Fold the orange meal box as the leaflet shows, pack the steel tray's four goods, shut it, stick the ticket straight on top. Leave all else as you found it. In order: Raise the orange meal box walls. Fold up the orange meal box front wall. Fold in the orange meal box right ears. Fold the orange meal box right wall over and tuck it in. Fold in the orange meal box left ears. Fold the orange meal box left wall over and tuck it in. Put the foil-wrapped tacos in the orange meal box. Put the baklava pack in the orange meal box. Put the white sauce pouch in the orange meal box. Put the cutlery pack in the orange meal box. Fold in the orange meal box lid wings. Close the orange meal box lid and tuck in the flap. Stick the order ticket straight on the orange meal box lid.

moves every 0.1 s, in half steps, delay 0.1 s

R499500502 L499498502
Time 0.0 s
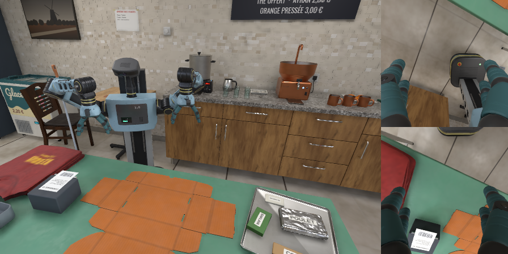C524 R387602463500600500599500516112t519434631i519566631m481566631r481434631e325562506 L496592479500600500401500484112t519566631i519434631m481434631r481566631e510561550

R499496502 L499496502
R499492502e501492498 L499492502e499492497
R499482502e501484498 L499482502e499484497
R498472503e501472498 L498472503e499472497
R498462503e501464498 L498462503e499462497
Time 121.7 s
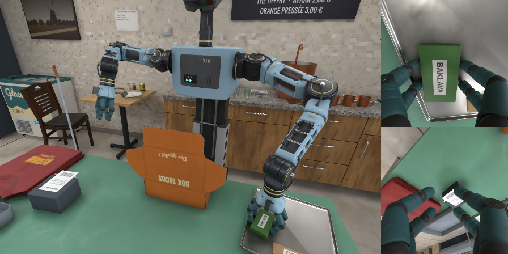C524 R406579452485594469558482421028t518478631i519522631m481522631r481478631e401517544 L567641368500600500580500440056t519529631i519457631m481456631r481530631e611541412

Lt500495500r500495500
Lt500495500r500495500
Lt500500499r500495500
Lt500501500r500495500
Lt500497499i500504500m500504500r500496499
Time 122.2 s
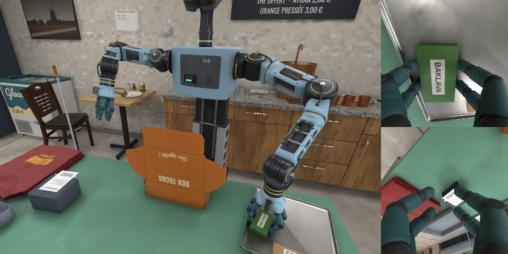C524 R406579452485594469558483421028t518478631i519522631m481522631r481478631e401517544 L567641368500600500580500440054t519525631i519456631m481455631r481525631e611541412

Lt500492498i500511500m500511500r500490497
Lt500488497i500518499m500518499r500484495
Lt500489497i500519499m500519499r500483495
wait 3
L502486501
L501466503
L499422506
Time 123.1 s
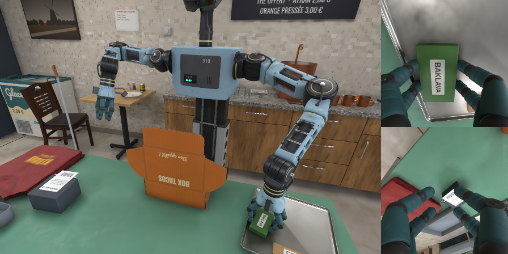C524 R406579452485594469558483421028t518478631i519522631m481522631r481478631e401517544 L567641368500600500580500440050t519523630i519457631m481457631r481523631e611541412

L492380516500498500500
L482362541500492500500
L467368572500486500500
L447404604500482500500
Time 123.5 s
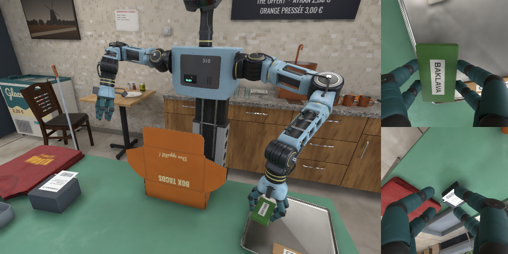C524 R406579451485594469558483420028t518478631i519522631m481522631r481478631e401517544 L566626370500600500581500441050t519523630i519457631m481457631r481523631e617536416

L427442624501480498500
L402472627503480499500e481502481
L379488615503478499500
L358496596502478501500
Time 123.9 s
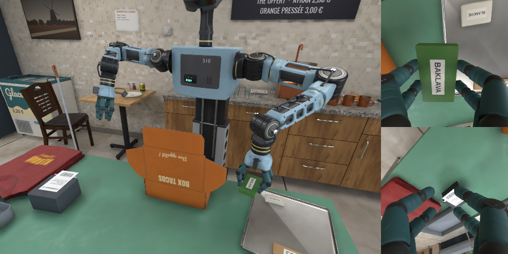C524 R406579452485594469558483421028t518478631i519522631m481522631r481478631e401517544 L556614387500600499586499449050t519523630i519457631m481457631r481523631e620533419

L346500576502478501500
L338500564502478501500
L334500555502478501500e353536430
L332500551501480503500e344534443
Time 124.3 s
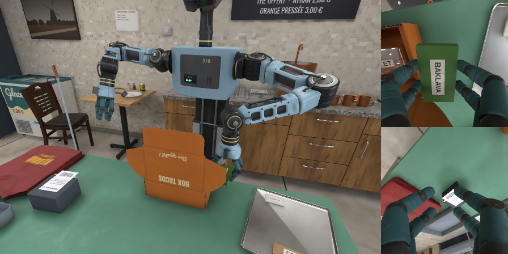C524 R406579451485594469558483420028t518478631i519522631m481522631r481478631e401517544 L533614400501600500592499460050t519523630i519457631m481457631r481523631e605538408

L333502549501482503500e339532459
L337510547e338534477
L346518543e344532493
L388516532
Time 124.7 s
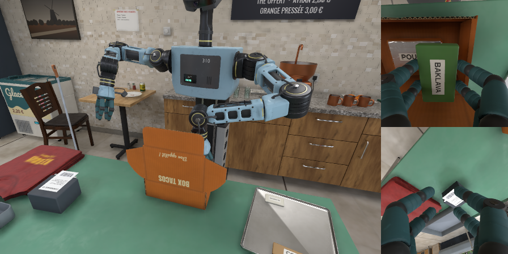C524 R406579452485594469558483420028t518478631i519522631m481522631r481478631e401517544 L503615408501600500595499470050t519523630i519457631m481457631r481523631e574544399

L436510519
hold
L496500502
hold
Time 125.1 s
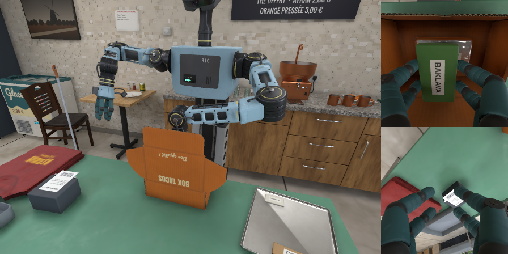C524 R406579452486594469558482420028t518478631i519522631m481522631r481478631e401517544 L492617411501600500596499470050t519523630i519457631m481457631r481523631e566546400

L502498501499500502500
hold
hold
L514512500
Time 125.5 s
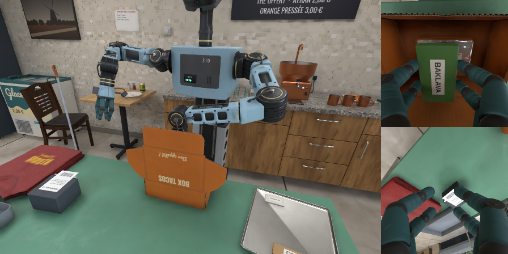C524 R406579452486594469558482421028t518478631i519522631m481522631r481478631e401517544 L492617411500600500596500470050t519523630i519457631m481457631r481523631e566546400

L523528498
L522550499
L514564500
L509574501
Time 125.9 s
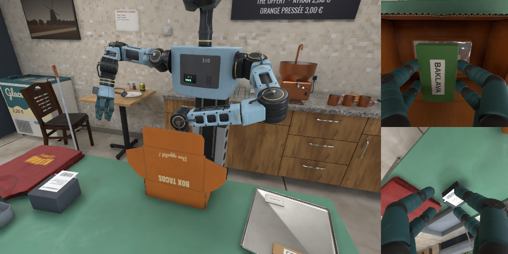C524 R406579452485594469558482421028t518478631i519522631m481522631r481478631e401517544 L494621411500600500596500470050t519523630i519457631m481457631r481523631e568548401

L504574500
L503562502
L503546502t500492498i500514499m500513499r500488497
L503526502t500497499i500505500m500505500r500496499
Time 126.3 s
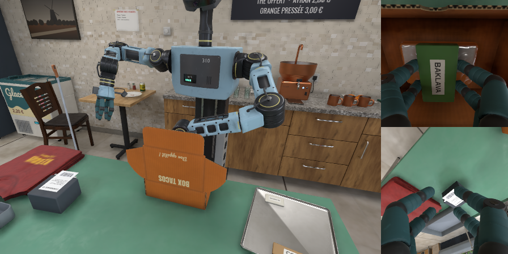C524 R406579452486594469558482421028t518478631i519522631m481522631r481478631e401517544 L495633411500600500596500470050t519523630i519457631m481457631r481523631e566553403

Lt500501500i500499500m500499500r500501500
Lt500503500i500497500m500497500r500503500
Lt500505500i500495500m500495500r500505500
Lt500525500i500483500m500483500r500525500
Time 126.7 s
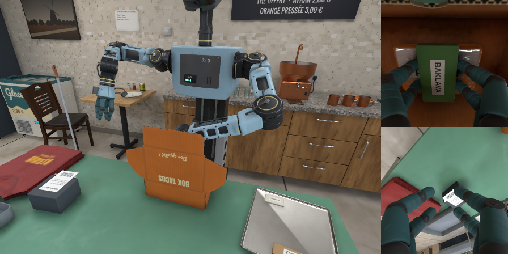C524 R406579452485594469558482421028t518478631i519522631m481522631r481478631e401517544 L495635411500600500596500470054t519525631i519456631m481455631r481525631e566554403

Lt500525500r500525500
Lt500519500i500491500m500491500r500520500
Lt500506500i500501500m500501500r500510499
Li500507499m500507499r500503499
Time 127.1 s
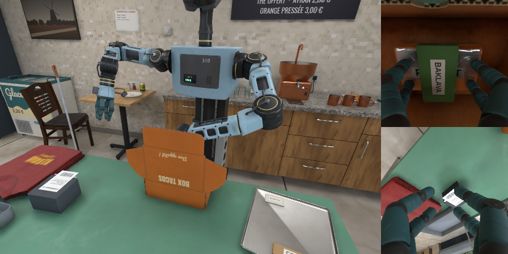C524 R406579452486594469558482421028t518478631i519522631m481522631r481478631e401517544 L495635411500600500596500470092t519549631i519441632m481441632r481547632e566554403

Li500508499m500509499
hold
Li500503500
Lm500501500
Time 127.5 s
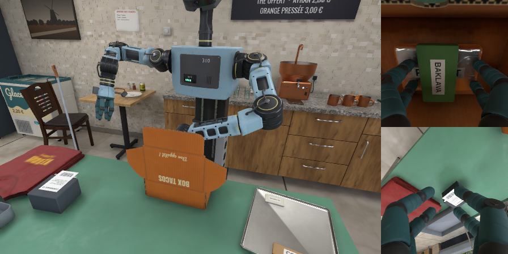C524 R406579452486594469558482421028t518478631i519522631m481522631r481478631e401517544 L495635411500600500596500470084t519549631i519449631m481449631r481550631e566554403

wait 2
L502448501
L505398503e517454480
L525364506e536438476
L551368508500498500500t500495500i500506500m500507500r500493500e560436479
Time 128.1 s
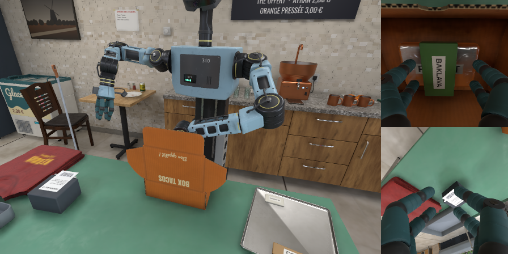C524 R406579452486594469558482421028t518478631i519522631m481522631r481478631e401517544 L495629411500600500596500470083t519549631i519450631m481450631r481550631e567552402

L594402497501490498500t500489500i500512500m500513500r500487500
L631442483501480498500t500489500i500512500m500512500
L656472470501458498500t500496500i500507500m500507500r500493500
L667490462501434498500t500487498i500521497m500521497r500479497
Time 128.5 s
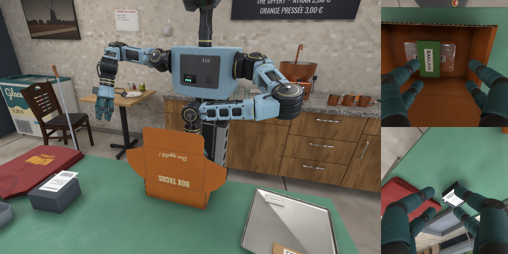C524 R406579452486594469558482421028t518478631i519522631m481522631r481478631e401517544 L505612411499600499597501474066t519541631i519458631m481460631r481541631e581543400

L671496460501418498500t500496500i500507500m500507500r500493500
L671500460502410497500t500485497i500521496m500521496r500479496
L670502462501408498500t500504501i500493501m500492501r500508501
L670506465501406498500i500491501
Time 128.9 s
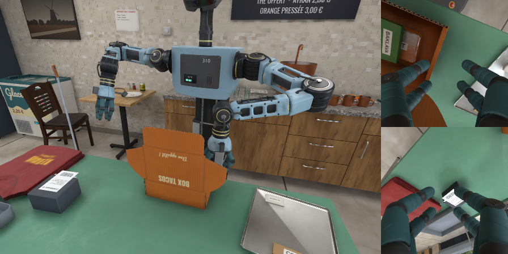C524 R406579452486594469558482421028t518478631i519522631m481522631r481478631e401517544 L534611404499600500598501518039t519529630i519475630m481476629r481525629e612537412

L671510467501406498500
L672516470501406498500t500504500
L668526475501406498500m500497500
L664542479499410497500
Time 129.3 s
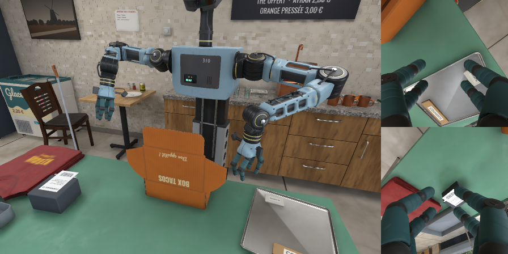C524 R406579452486594469558482421028t518478631i519522631m481522631r481478631e401517544 L558612399499600500581501559057t519536631i519464631m481465631r481535631e625531425

L639572485499420497500r500501500
L608596489499436497500
L569582496498458499500
L536550499498478499500
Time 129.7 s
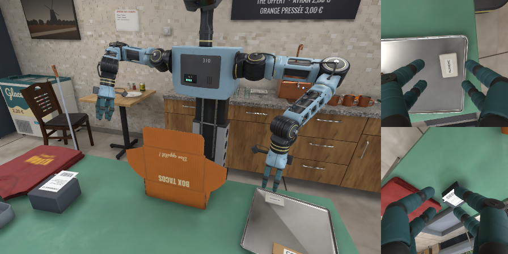C524 R406579452485594469558482421028t518478631i519522631m481522631r481478631e401517544 L580622396500600500547500588058t519537631i519463631m481463631r481537631e632526435

hold
hold
L501500503
hold
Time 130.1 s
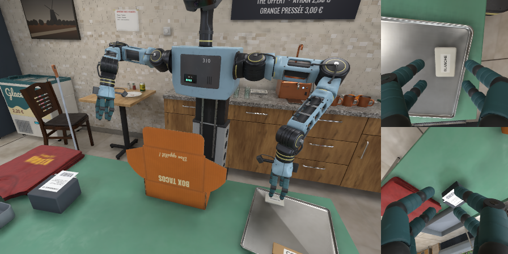C524 R406579451485594469558483421028t518478631i519522631m481522631r481478631e401517544 L585628395500600500538500593058t519537631i519463631m481463631r481537631e632527435

L500500500500506500500t500506500i500494500m500494500r500506500
L502500501500536500500t500512500i500487500m500487500r500513500
L501500503500568500500i500488500
L502500504500596500500
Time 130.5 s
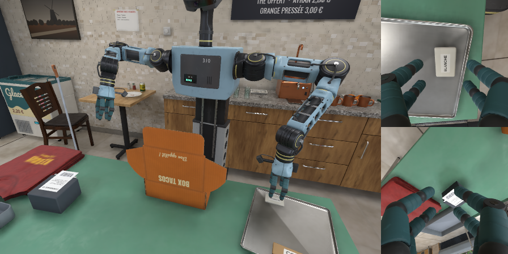C524 R406579451485594469558483421028t518478631i519522631m481522631r481478631e401517544 L585628395500600500542500591068t519542631i519459631m481459631r481541631e631527435

L502498504500608500500
L503498502500614500500t500501500
L503498502500616500500
L503500502500616500500
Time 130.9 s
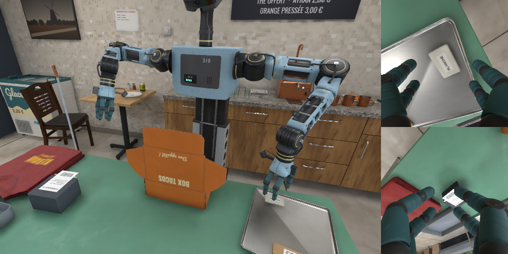C524 R406579452485594469558483421028t518478631i519522631m481522631r481478631e401517544 L585628396500600500583500556082t519549631i519451631m481451631r481549631e632527435

L505500503500616500500
L504500505500614500500
Re498500499 L504498505500610500500e503504507
L502498504500580500500
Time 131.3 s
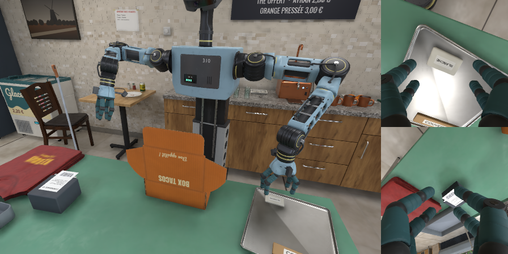C524 R406579452485594469558483421028t518478631i519522631m481522631r481478631e401517544 L586628396500600500600500497083t519549631i519451631m481451631r481549631e632526435

hold
L501500503500518500500
hold
hold
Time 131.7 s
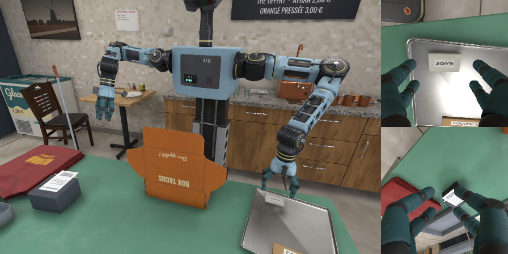C524 R406579452485594469558483421028t518478631i519522631m481522631r481478631e401517544 L586628396500600500593500463083t519549631i519451631m481451631r481549631e632527436

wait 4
L499500502
hold
hold
hold
L501530503
L501556503
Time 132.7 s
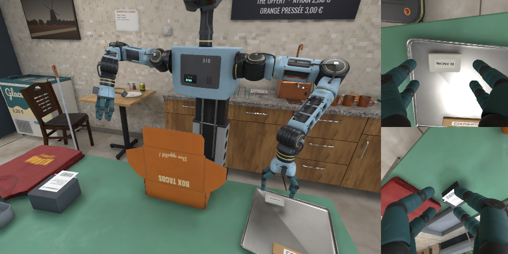C524 R406579452485594469558483421028t518478631i519522631m481522631r481478631e401517544 L586628396500600500593500462083t519549631i519451631m481451631r481549631e632527436

L501566503
L500554500
L501540503
L501530503
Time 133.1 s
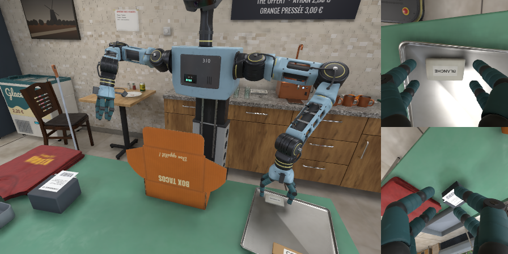C524 R406579451485594469558483421028t518478631i519522631m481522631r481478631e401517544 L586638396500600501593500462083t519549631i519451631m481451631r481549631e629531431

L501520503
hold
hold
Lt500495500i500504500m500505500r500495500
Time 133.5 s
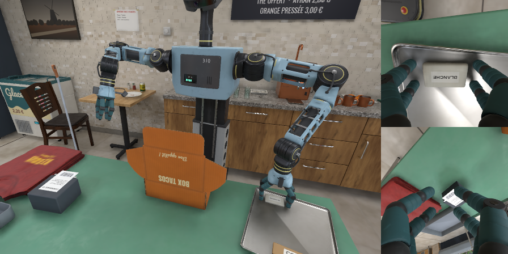C524 R406579452485594469558483421028t518478631i519522631m481522631r481478631e401517544 L586641396500600500593500462083t519549631i519451631m481451631r481549631e628532430

hold
Li500504500m500505500r500495500
Lt500495500i500505500m500505500r500495500
Lt500495500i500505500m500505500r500495500
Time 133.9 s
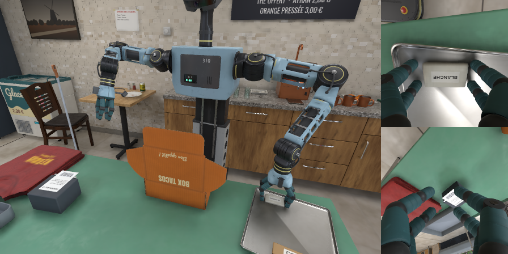C524 R406579452485594469558483421028t518478631i519522631m481522631r481478631e401517544 L586641396500600500593500462075t519545631i519454631m481456631r481545631e628532430

Lt500495500m500505500r500495500
Lt500495500i500505500m500505500r500495500
Lt500495500i500505500m500501500r500499500
Lt500500501
Lt500497500m500506500r500495500
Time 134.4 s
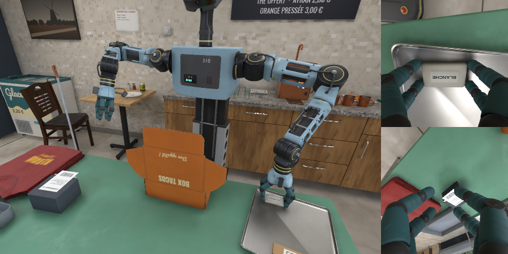C524 R406579452485594469558482421028t518478631i519522631m481522631r481478631e401517544 L586641396500600500593500462067t519541631i519458631m481458631r481542631e628532430

Lt500493500i500511500m500513500r500487500
Lt500488498i500517498m500519498r500481498
Lt500488499i500518498
Lm500518498r500482498
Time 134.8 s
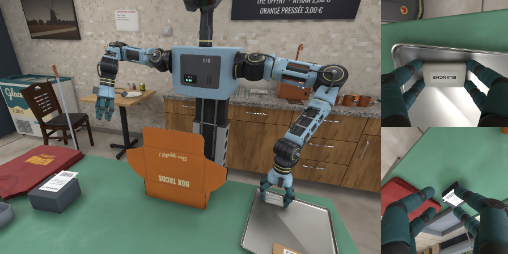C524 R406579452485594469558482421028t518478631i519522631m481522631r481478631e401517544 L586641396500600500593500462063t519539631i519460631m481460631r481539631e628532430

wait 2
L502488501
L501468503
L497426501
L487390502
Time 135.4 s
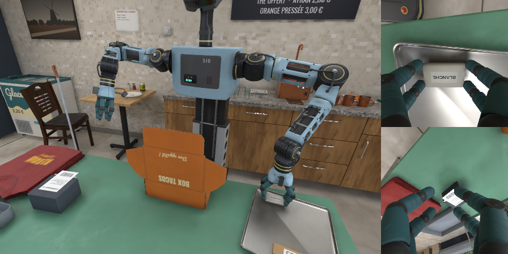C524 R406579451485594469558483420028t518478631i519522631m481522631r481478631e401517544 L586638396500600500593500462061t519538631i519461631m481461631r481538631e629531431

L462370500
L433374501500498500500
L398402500
L372436501500496500500
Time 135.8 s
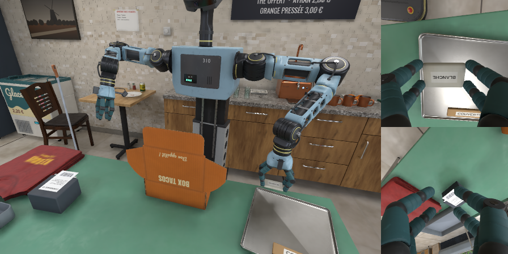C524 R406579452485594469558482421028t518478631i519522631m481522631r481478631e401517543 L578618396500600499593500463061t519538631i519461631m481461631r481538631e632526436

L354466504500496500500
L344484509500494500500
L341494517500494500500e410546395
L340496526e395546400
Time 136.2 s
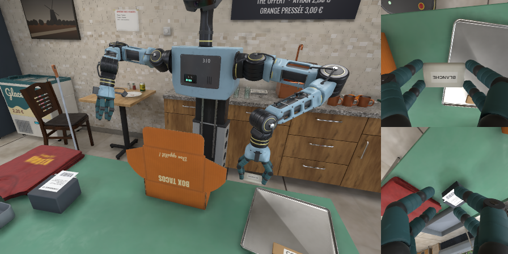C524 R406579451485594469558483420028t518478631i519522631m481522631r481478631e401517543 L557614396501600500594499465061t519538631i519461631m481461631r481538631e625532425

L343498532500496500500e386544408
L345498538501496503500e378542420
L345500540501494503500
L346500543
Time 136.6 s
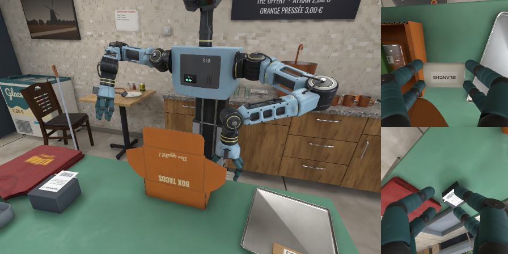C524 R406579452485594469558483420028t518478631i519522631m481522631r481478631e401517544 L532614401501600500595499468061t519538631i519461631m481461631r481538631e608539410

L346502543499496502500
L346504543499496502500
L349512543
L361518541e358526494
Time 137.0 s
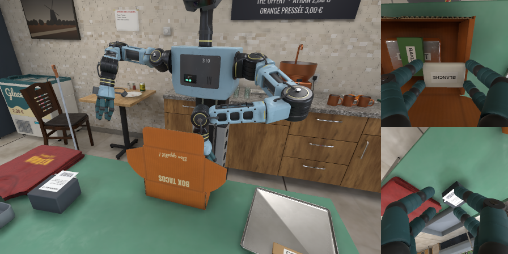C524 R406579452485594469558483420028t518478631i519522631m481522631r481478631e401517544 L508614407501600500595499470061t519538631i519461631m481461631r481538631e586545402

L400516532e397518502
hold
hold
hold
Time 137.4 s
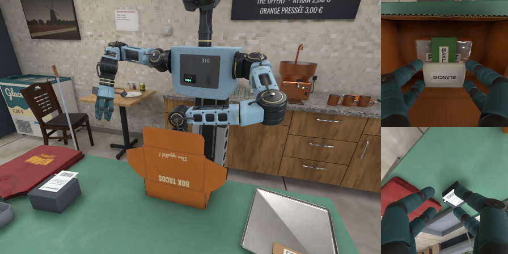C524 R406579452486594469558482420028t518478631i519522631m481522631r481478631e401517544 L492617411501600500596499471061t519538631i519461631m481461631r481538631e567549401

L502500501
hold
L500502500
L502512501
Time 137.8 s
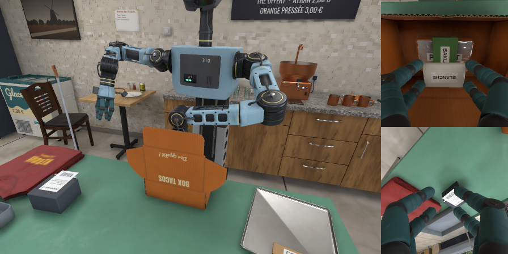C524 R406579452485594469558482421028t518478631i519522631m481522631r481478631e401517544 L492617411500600500596500471061t519538631i519461631m481461631r481538631e567549401

L505526503
L505540503
L505548503
L503552502
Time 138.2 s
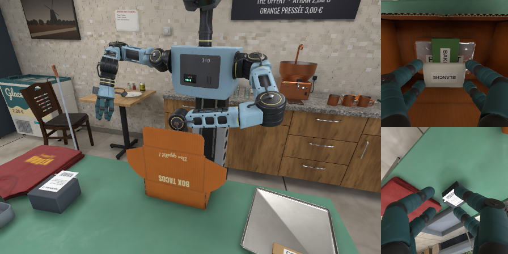C524 R406579452485594469558482421028t518478631i519522631m481522631r481478631e401517544 L492621411500600500596500471061t519538631i519461631m481461631r481538631e567550402

L503552502
L503546499
L502536501t500493499i500512499m500513499r500488499
L503522499t500498500i500504500m500504500r500496500
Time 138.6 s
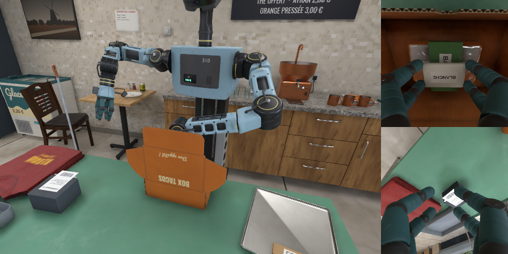C524 R406579452486594469558482421028t518478631i519522631m481522631r481478631e401517544 L492629412500600500596500471061t519538631i519461631m481461631r481538631e566554403

L503512502t500501500i500499500m500499500r500501500
Lt500503500i500497500m500497500r500503500
Lt500505500i500495500m500495500r500505500
Lt500509500i500492500m500492500r500508500
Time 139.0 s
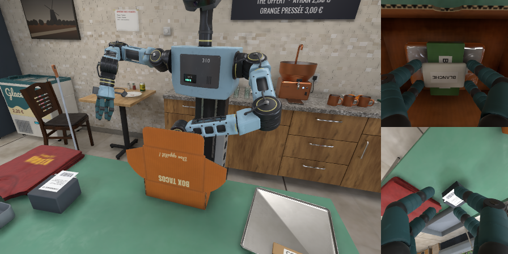C524 R406579452486594469558482421028t518478631i519522631m481522631r481478631e401517544 L492631412500600500596500471067t519541631i519458631m481458631r481541631e565555404

Lt500507500
Lt500504500i500497500m500496500r500504500
Lm500499500
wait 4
L503498499
hold
hold
L503446502
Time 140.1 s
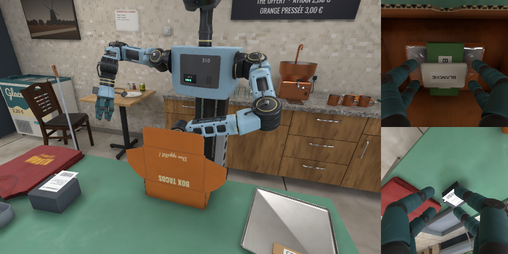C524 R406579452486594469558482421028t518478631i519522631m481522631r481478631e401517544 L492631412500600500596500471080t519548631i519452631m481452631r481547631e566555404

L510396506
L542374505e551444475
L583390500t500493500i500506500m500506500r500494500e585444480
L623428487t500487500i500512500m500512500r500488500e622450493
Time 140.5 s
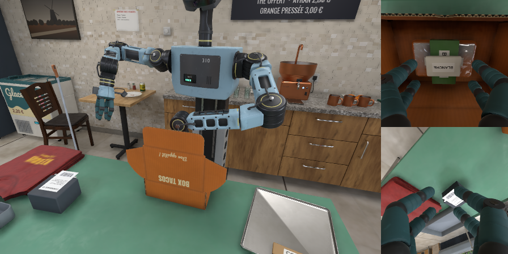C524 R406579452486594469558482421028t518478631i519522631m481522631r481478631e401517544 L494620412500600500596500471080t519548631i519452631m481452631r481547631e569551402

L652460475501498498500i500512500m500512500r500488500
L668484465501484498500t500497500i500506500m500505500r500495500
L674494459501468498500t500487498i500520497m500520497r500480497
L676498456501452498500t500495500i500507500m500507500r500493500
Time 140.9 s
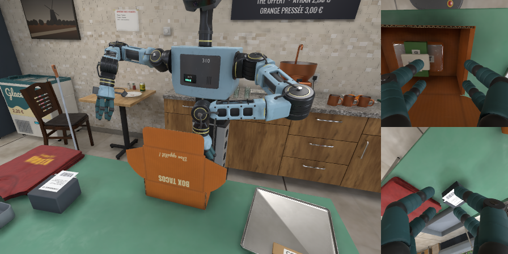C524 R406579452486594469558482421028t518478631i519522631m481522631r481478631e401517544 L517611408499600499597501474058t519537631i519463631m481462631r481537631e597542404

L673500452501440498500t500484498i500521496m500522496r500478496
L667502436501432498500t500505501i500494501m500494501r500507501
L657504418501430498500i500492501r500508501
L638506395501428498500t500509501
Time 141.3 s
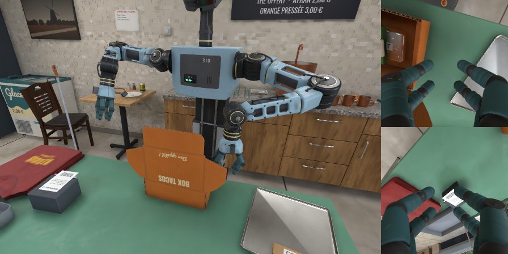C524 R406579452486594469558482421028t518478631i519522631m481522631r481478631e401517544 L541611401499600500600501501032t519525630i519477629m481477630r481522630e614537414

L619508374501428498500
L600512357499428497500
L588514347499428497500
L579514342498428499500e471510470
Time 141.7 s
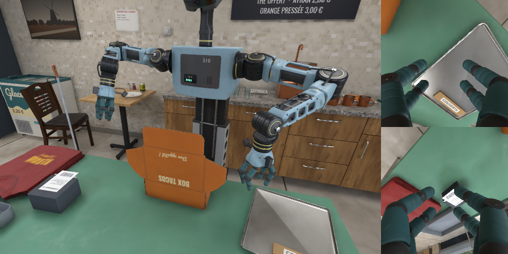C524 R406579452485594469558482421028t518478631i519522631m481522631r481478631e401517544 L561612383499600501592500539052t519534631i519466631m481466631r481534631e622533421

L575514342498428499500e457512459
L575518342497430498500
L572528347497432498500
L562560366497442498500
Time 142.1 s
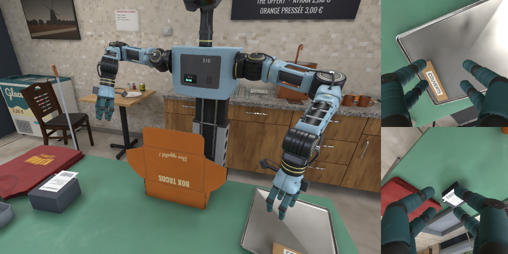C524 R406579452485594469558482421028t518478631i519522631m481522631r481478631e401517544 L575616355500600502567499574053t519534631i519466631m481466631r481534631e613536413

L549586394496454500500
L531578435497470498500
L515550469
hold
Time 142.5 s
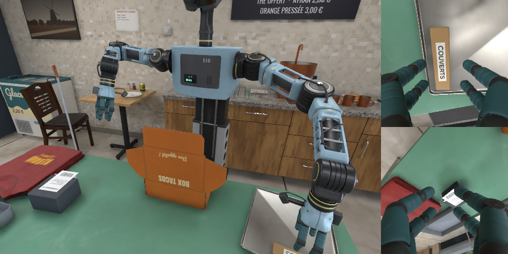C524 R406579451485594469558483420028t518478631i519522631m481522631r481478631e401517544 L582626339499600502548499588053t519534631i519466631m481466631r481534631e602543407

hold
L499500502
hold
L500504500
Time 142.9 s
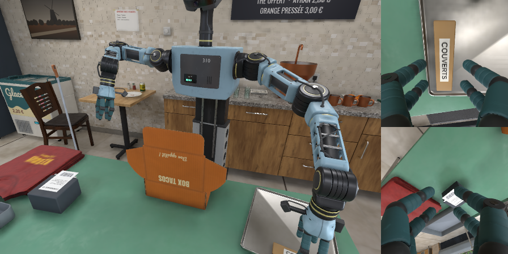C524 R406579452485594469558482421028t518478631i519522631m481522631r481478631e401516544 L583628338500600501545499589053t519534631i519466631m481466631r481534631e600544407

L505530503
L508556505
L510564506498498499500
L507554504
